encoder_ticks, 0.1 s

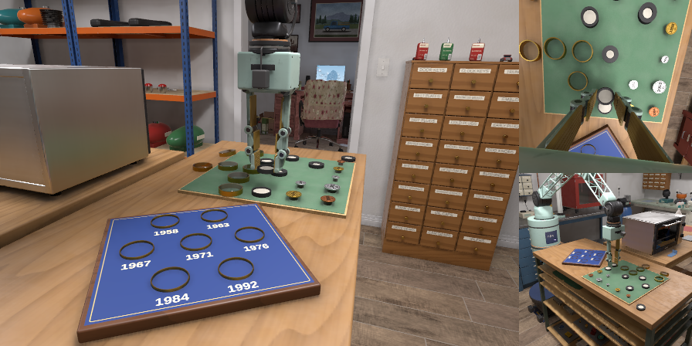R joints 2 59 70 0 50 0, 1010 -38 939, 1 0 -100, -4 -100 0, 45. Torso joints 219. Base. Camera 291 -255 1155, 90 29 -31, 32 -95 2
2073,2724,2839,2048,2620,2051,45,219,0,0,2048

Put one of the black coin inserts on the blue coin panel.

2071,2677,2951,2047,2563,2047,39,219,0,0,2048
